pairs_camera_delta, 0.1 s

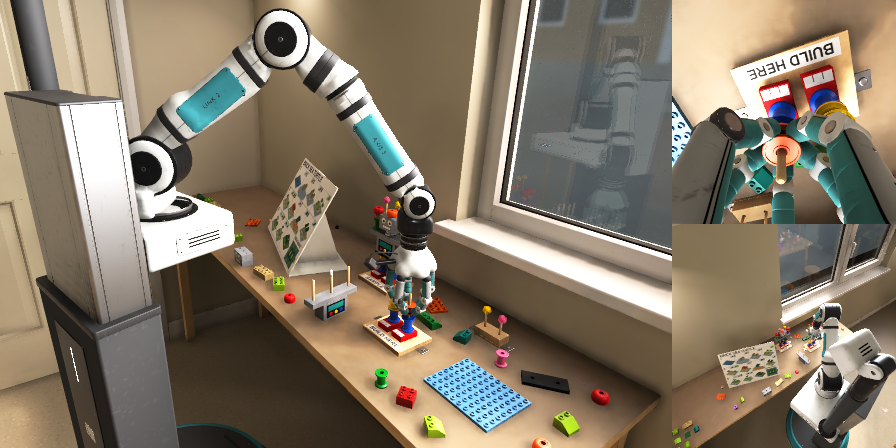R 167 186 1020, -1 94 35, 61 -27 74, 17, tips 0 -19 146, 16 -5 146, 9 12 146, -10 13 146, -18 -5 146. Base. Camera 619, 1 -94 -35

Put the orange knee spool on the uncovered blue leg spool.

position x=-1 y=+11 z=+4 rotation rx=+0.0 ry=+0.0 rz=-0.1 grip=-15 thumb thumb_x=-2 thumb_y=+13 thumb_z=-8 index index_x=-17 index_y=+5 index_z=-10 middle middle_x=-9 middle_y=-14 middle_z=-10 ring ring_x=+12 ring_y=-17 ring_z=-14 little little_x=+16 little_y=+2 little_z=-9 | base forward=+0 left=+0 turn_left=+0.0
